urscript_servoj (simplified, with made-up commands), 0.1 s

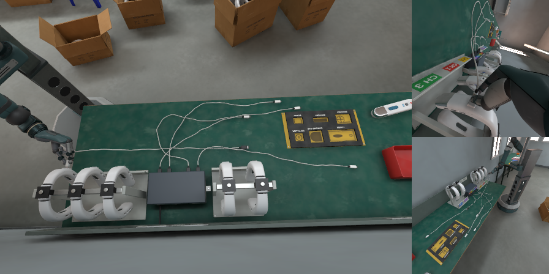R joints -85 51 115 -53 -70, 140 610 181, 62 61 -49, -69 72 2, 0, tips 18 36 124, 16 57 126, 6 45 63. Torso joints 716. Base. Camera -24 1198 989, -26 -21 -94, -55 83 -3
servoj([-1.4828, 0.8871, 2.0091, -0.9322, -1.2276])
rq_move(255)
set_thumb([0.018, 0.036, 0.124])
set_index([0.016, 0.057, 0.126])
set_middle([0.006, 0.045, 0.063])
set_torso([0.716])
set_base([0.000, 0.000, 0.0000])

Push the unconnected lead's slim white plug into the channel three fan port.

servoj([-1.4828, 0.9329, 2.0090, -1.0553, -1.3097])
set_thumb([0.018, 0.062, 0.113])
set_index([0.022, 0.029, 0.112])
set_base([0.000, 0.000, -0.0004])
